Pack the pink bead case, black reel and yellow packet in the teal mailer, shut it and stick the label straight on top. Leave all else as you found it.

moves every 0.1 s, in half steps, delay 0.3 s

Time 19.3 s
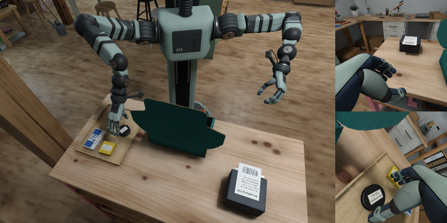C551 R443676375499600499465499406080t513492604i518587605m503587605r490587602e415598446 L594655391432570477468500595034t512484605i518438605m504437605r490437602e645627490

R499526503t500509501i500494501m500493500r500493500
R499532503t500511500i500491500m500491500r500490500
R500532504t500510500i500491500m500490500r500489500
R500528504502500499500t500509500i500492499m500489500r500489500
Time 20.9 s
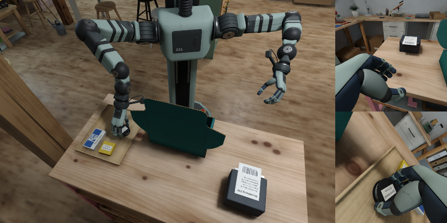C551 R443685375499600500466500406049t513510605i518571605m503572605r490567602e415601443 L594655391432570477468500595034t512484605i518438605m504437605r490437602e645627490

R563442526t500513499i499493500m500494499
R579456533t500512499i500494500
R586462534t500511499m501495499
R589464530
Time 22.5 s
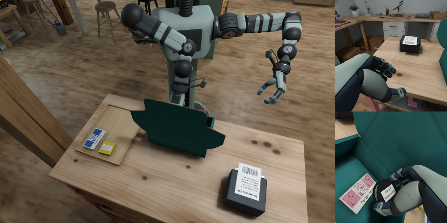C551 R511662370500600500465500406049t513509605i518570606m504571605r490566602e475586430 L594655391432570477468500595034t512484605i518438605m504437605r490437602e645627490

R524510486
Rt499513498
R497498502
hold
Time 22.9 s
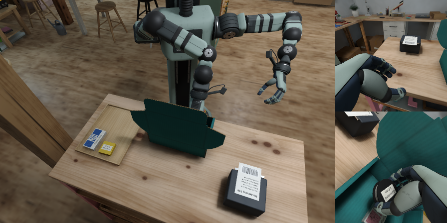C551 R525665364500600500466500406049t513509604i518570606m503571605r490566602e488593429 L594655391432570477468500595034t512484605i518438605m504437605r490437602e645627490

hold
hold
Rt500513499i499494499
R496500500t500512499
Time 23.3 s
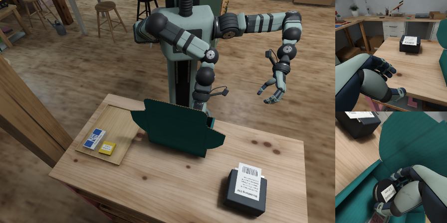C551 R525665363500600500466500406049t512509604i518570606m503571605r490566602e488593429 L594655391432570477468500595034t512484605i518438605m504437605r490437602e645627490

hold
R497498502i500495500m500495500
Rt500511500
hold
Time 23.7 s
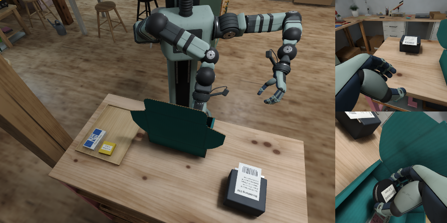C551 R525665363500600500466500406049t512509604i517570605m503571605r490566602e488593429 L594655391432570477468500595034t512484605i518438605m504437605r490437602e645627490

R498510501
R497528499t500513499
R497550499t501517498i499492500m501494499r501498499
R497566499t501518498m501493499
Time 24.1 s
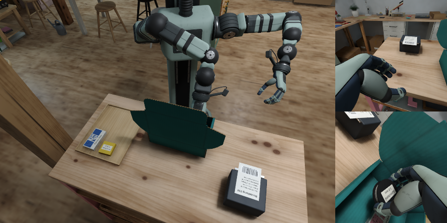C551 R525666363500600500466500406049t512508605i518570605m503571606r490566602e488593428 L594655391432570477468500595034t512484605i518438605m504437605r490437602e645627490

R497568499i499491499
R496558500t500517498i499492499
R497546502t500516498m500494499r500499500e505536485
R498530504t500515498i499493499
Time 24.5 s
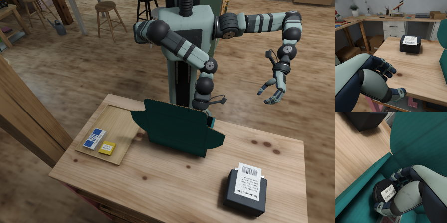C551 R525679362500600500466500406049t513509605i518570606m504571606r490566602e490600425 L594655391432570477468500595034t512484605i518438605m504437605r490437602e645627490

R497516502t500514498
R497506502t500513499i500494500
Rt500513499m500495499
Rt500512499i500495500
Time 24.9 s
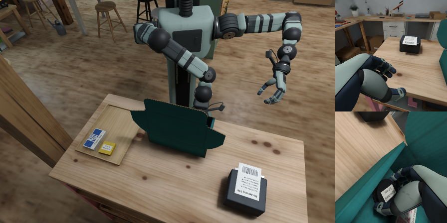C551 R525686362500600500466500406049t513509605i517570605m503571605r490566602e490605423 L594655391432570477468500595034t512484605i518438605m504437605r490437602e645627490

hold
Rt500506500i500497500m500498500
Rt500501500i499500500m500500501r500500501
R498502501499500498500t500499500i500501500m500501500r500501500
Ri500501500r500501500
R498500504t500499500i500501500m500501500r500502499
Ri500502500m500502500r500502500
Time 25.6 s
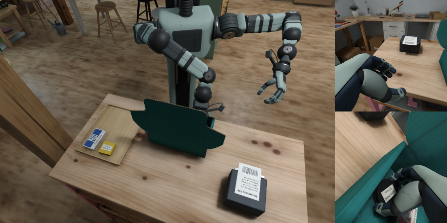C551 R525687362500600499466499406051t513507605i517571605m503572606r490566602e490605423 L594655391432570477468500595034t512484605i518438605m504437605r490437602e645627490

R499486503t500495500i500505500m500506500r500505500
R499462503501500502500t500492500i500508500m500510500r500512500
R498436504t500490500i500510500m500511500r500514500
R499420505t500490500i500510500m501510500r500513500
R488420511500496500500t500493499r500508500
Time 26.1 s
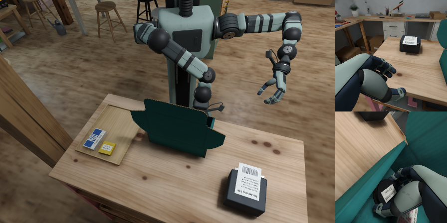C551 R525685362500600499466499406059t513504605i518575605m503576605r490570602e489603424 L594655391432570477468500595034t512484605i518438605m504437605r490437602e645627490

R469430518499488503500r500505500
R441450522499478505500i500501500
R420476530499470505500
R409492534498466504500e382470508
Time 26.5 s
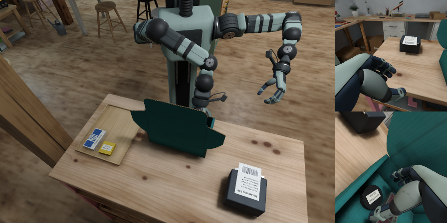C551 R524668364499600499468499405080t513493604i518587605m504587605r490586602e484592428 L594655391432570477468500595034t512484605i518438605m504437605r490437602e645627490

R409496534498464504500
R410496536499464505500
R411496537499464505500
R408496537499464505500
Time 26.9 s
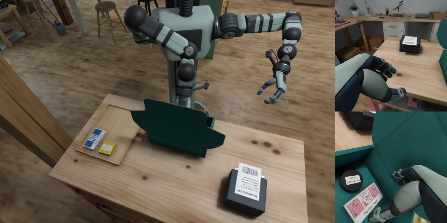C551 R506663370495600496491496400080t513492604i518587605m504587605r490587602e459584431 L594655391432570477468500595034t512484605i518438605m504437605r490437602e645627490

R407498535499466505500
R407498535499466505500
R409496534499464505500e380548564
R410496536497464506500
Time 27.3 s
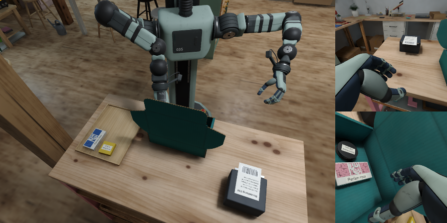C551 R487663378492599493519495402080t513492604i518587605m504587605r490587602e433584441 L594655391432570477468500595034t512484605i518438605m504437605r490437602e646627490

R408496537497464506500
R413496529499464505500
R418498517499464505500e433584557
R423502498497464506500e455576535
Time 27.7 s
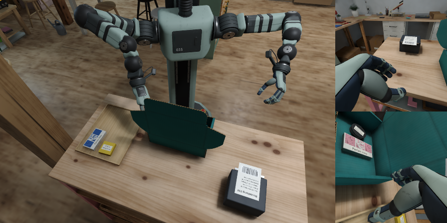C551 R466662385490599488545494411080t513492604i518587605m504587605r490587602e407597458 L594655391432570477468500595034t512484605i518438605m504437605r490437602e645627490

R432506474497464506500e480542514
R443508452498464508500e504504486
R451508434498464508500
R458510423497464506500
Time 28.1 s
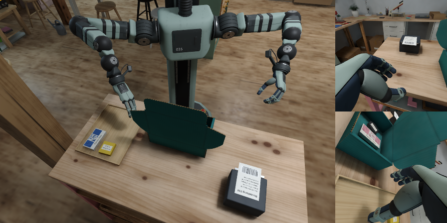C551 R448663387490598484568495426080t513492604i518587605m504587605r490587602e397612467 L594655391432570477468500595034t512484605i518438605m504437605r490437602e646627490

R458510418496464505500
R456516419497466506500
R456522419497466506500
R464534433496472505500
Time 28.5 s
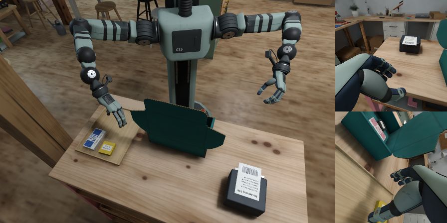C551 R438665371491597480585498448080t513492604i518587605m504587605r490587602e404606455 L594655391432570477468500595034t512484605i518438605m504437605r490437602e645627490

R479550459497484502500
R489544485498492501500
R495518499
hold
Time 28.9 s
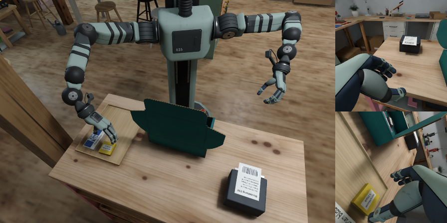C551 R429672355492597476595500469080t513492604i518587605m504587605r490587602e414609439 L594655391432570477468500595034t512484605i518438605m504437605r490437602e645627490

hold
hold
hold
R499512503t500505501i500499500m500498500r500499500
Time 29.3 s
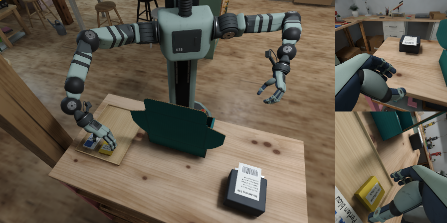C551 R428676354492597475596501472080t513492604i518587605m504587605r490587602e414610438 L594655391432570477468500595034t512484605i518438605m504437605r490437602e645627490

R499526503t500508501i500495500m500495500r500495500
R499532503t500511501i500493500m500492500r500492500
R499532503t500511500i500493499m500490500r500490500
R499528503t500511500i500495499m500489500r500489500
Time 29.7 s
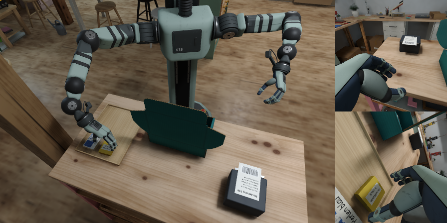C551 R428678354492597476596501471079t513494604i518585606m504586605r490586602e414612438 L594655391432570477468500595034t512484605i518438605m504437605r490437602e646627490

R499522503t500503500i500494499m500489500r500490500
R498512504497502499500t500504500i500496500m500495500r500495500
Rt500499500i500496500m500501500r500497500
R499500503500500500500i501500500m499500500r499500500
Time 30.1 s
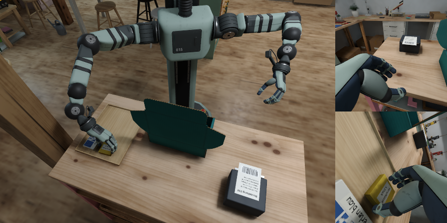C551 R428685354492597476596501471055t513507605i517576606m504574605r490574602e414615437 L594655391432570477468500595034t512484605i518438605m504437605r490437602e646627490

Rt500508500i500496500m500496500r500499500
Rt501517499i500491500m500494500r500498500
Rt501522497i499488499m500493499r500497500
R499496503r500496500
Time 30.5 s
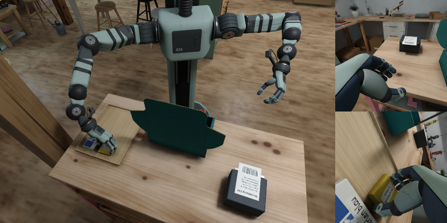C551 R428686354492596475596500471054t513506605i518573605m503573605r489571602e413615437 L594655391432570477468500595034t512484605i518438605m504437605r490437602e646627490

R499474503t501522497i500487499m500492499
R504448507500502500500
R516436528500514500500r501496500
R524440551500526500500
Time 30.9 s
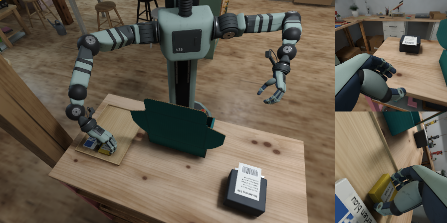C551 R428684354492596475596500471050t513508605i517571605m503571605r489570602e413614438 L594655391432570477468500595034t512484605i518438605m504437605r490437602e645627490

R530454564500532500500
R534470568500536500500
R535476570500538500500e461510561
R534478568500536500500
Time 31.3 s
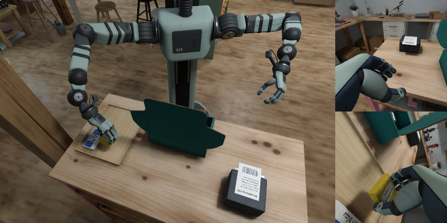C551 R433672363488596476589500455050t513508605i518571605m503571606r490568602e407607450 L594655391432570477468500595034t512484605i518438605m504437605r490437602e645628490

R536476567500536500500
R538476566502536499500
R541478559502538499500
R545482550500538500500t500521497m500492498r500498500
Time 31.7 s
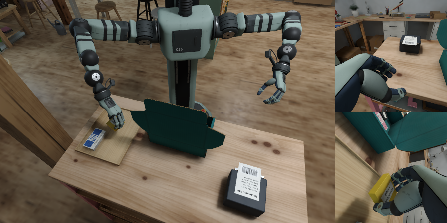C551 R440667378482596480573500432050t513508605i518571605m503571606r490567602e399609463 L594655391432570477468500595034t512484605i518438605m504437605r490437602e645627490

R552488535501536502500
R560492521503538501500
R567494505502538499500
R572496493502538499500
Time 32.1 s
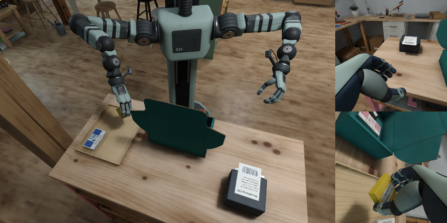C551 R450663388477596486551500414050t513508605i518571605m503571606r490567602e402602463 L594655391432570477468500595034t512484605i518438605m504437605r490437602e645627490

R574498485500538500500
R576498480499538498500e624452431
R574500476499538498500e624470438
R572500473499538498500e624484447
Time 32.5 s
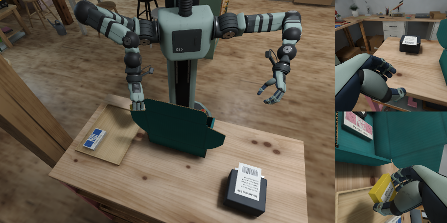C551 R466662387474596494524500403050t513508605i518571605m503571605r490567602e424584449 L594655391432570477468500595034t512484605i518438605m504437605r490437602e645627490

R573498470500538500500e624496454
R570500469500536500500e624500468
R561510470497528499500e613506479
R549516472497518499500e586516481
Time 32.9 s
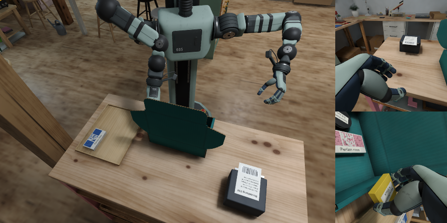C551 R483662381474596502495500400050t513508605i518571605m503571605r490567602e451580437 L594655391432570477468500595034t512484605i518438605m504437605r490437602e645627490

R525512483500510500500
R504504495
R497498502
hold
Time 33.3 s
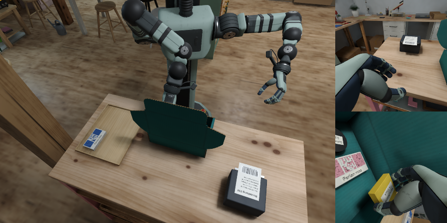C551 R494665375474596505479500402050t513508605i518571605m503571605r490567602e470582433 L595655391432570477468500595034t512484605i518438605m504437605r490437602e645627490

hold
hold
R497518499
R495540499
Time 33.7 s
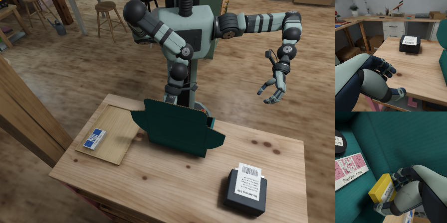C551 R494665375474596505479500402050t513508605i518571605m503571605r490567602e470582433 L594655391432570477468500595034t512484605i518438605m504437605r490437602e645627490

R495558499
R497566499
R497564499
R498552501
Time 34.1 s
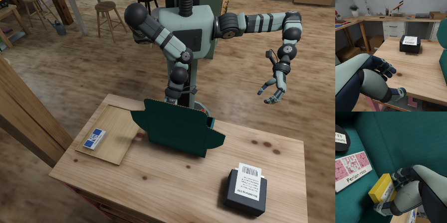C551 R494673374474596505479500402050t513508605i518571605m503571605r490567602e471586429 L594655391432570477468500595034t512484605i518438605m504437605r490437602e645627490

R497536502
R497524502
R497512502
R498504504
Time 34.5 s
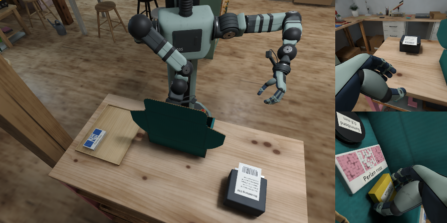C551 R494685374474596505479500402050t513508605i518571605m503571605r490567602e473593425 L594655391432570477468500595034t512484605i518438605m504437605r490437602e645627490

hold
Rt499521497i500488499r500498500
R498500501500500500500
hold
hold
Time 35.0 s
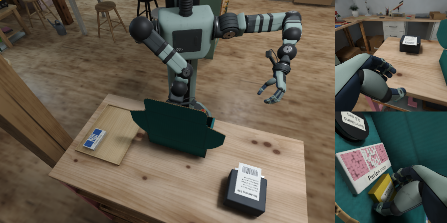C551 R494686374474596505479499402050t513508605i518571605m503571605r490567602e474593425 L594655391432570477468500595034t512484605i518438605m504437605r490437602e645627490

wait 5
Rt499520497i500489499m501493499
R497502502501500497500t499510500i500495500m500497500r500499500
R498502504t501500500i500501500m499500500r500501500
R498502504501500497500t500499500m500501500
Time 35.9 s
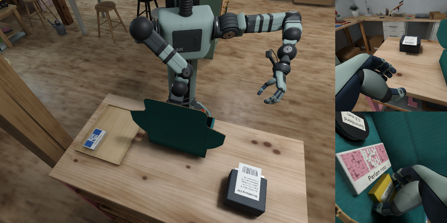C551 R494686374474596505479499402050t513508605i518571605m503571605r489567602e474593425 L594655391432570477468500595034t512484605i518438605m504437605r490437602e645627490

Ri500501500r500501500
Rm500501500r500502500
R498498504t500499500i500501500m500501500r500503500
R498480504t500495500i500505500m500505500r500508501
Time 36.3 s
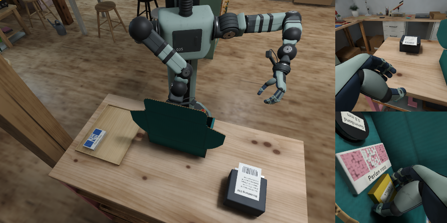C551 R494686374475597505479499402054t513506605i518573605m503573606r489567601e473593425 L594655391432570477468500595034t512484605i518438605m504437605r490437602e645627490

R499454503500500500500t500491500i500509500m500508500r500514500
R500434504t500493500i500506500m500506500r500511500
R501422506r500506500
R505416509495502491500r500501500
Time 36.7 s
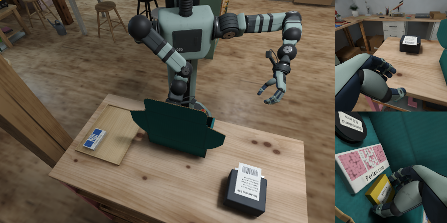C551 R494681374475597505479499402063t513501605i518578606m503577606r489576602e472590426 L594655391432570477468500595034t512484605i518438605m504437605r490437602e645627490

R509418511488506484500
R511430515485508478500
R515442514483508475500
R517448513481508471500
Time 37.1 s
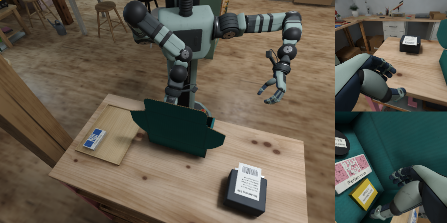C551 R495664375481598501477496403070t513497605i518580606m503580606r489581602e468580434 L594655391432570477468500595034t512484605i518438605m504437605r490437602e645627490

R517452513482508473500e469486518
R514460513484508477500
R510470510487506482500
R506482506
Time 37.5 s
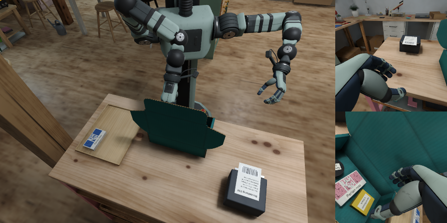C551 R500652378500599488470489405070t513497605i518580606m503580606r489581602e460575440 L594655391432570477468500595034t512484605i518438605m504437605r490437602e645627490

R500494504498502497500
hold
hold
R497500502
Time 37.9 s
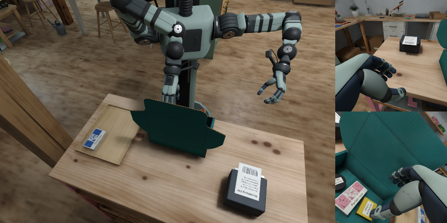C551 R502648379508598482466486407070t513497605i518580606m503580606r489581602e458574442 L594655391432570477468500595034t512484605i518438605m504437605r490437602e645627490

hold
R497500502
R497500502
R497500502
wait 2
B499503497
B495511488
B491523475
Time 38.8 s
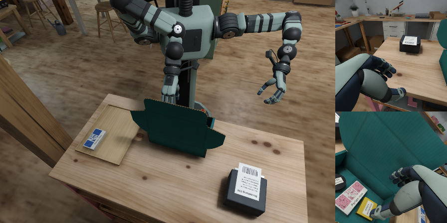C551 R502648379508598482466486407070t513497605i518580606m503580606r489581602e458574442 L594655391432570477468500595034t512484605i518438605m504437605r490437602e645627490

B487536462
B484545453
B481551446
B481554443
